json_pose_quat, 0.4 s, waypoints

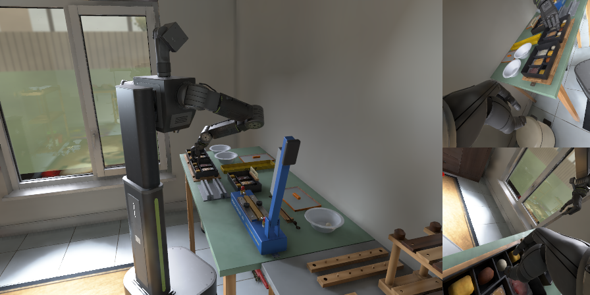R 274 48 67, 0 0 -100, 1 100 0, 13, tips 13 21 105, 13 57 105, 5 36 62, -8 34 55, -18 33 50. L 424 442 140, -1 0 -100, -50 86 0, 5, tips 12 -26 104, 13 -52 106, 5 -36 63, -9 -34 55, -18 -33 50. Base. Camera -680 -1140 652, 66 68 -32, 71 -70 -2
{"right": {"position": [0.274, 0.048, 0.067], "rotation": [0.000, -0.005, -1.000, 0.001], "gripper": 0.013, "thumb": [0.013, 0.021, 0.105], "index": [0.013, 0.057, 0.105], "middle": [0.005, 0.036, 0.062], "ring": [-0.008, 0.034, 0.055], "little": [-0.018, 0.033, 0.050]}, "left": {"position": [0.424, 0.442, 0.140], "rotation": [0.003, 0.260, -0.965, 0.000], "gripper": 0.005, "thumb": [0.012, -0.026, 0.104], "index": [0.013, -0.052, 0.106], "middle": [0.005, -0.036, 0.063], "ring": [-0.009, -0.034, 0.055], "little": [-0.018, -0.033, 0.050]}, "base": [0.000, 0.000, 0.000]}

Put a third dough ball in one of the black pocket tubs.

{"right": {"position": [0.280, 0.039, 0.091], "rotation": [0.002, -0.003, -1.000, 0.002], "gripper": 0.014, "little": [-0.018, 0.033, 0.049]}, "left": {"thumb": [0.013, -0.026, 0.104]}}
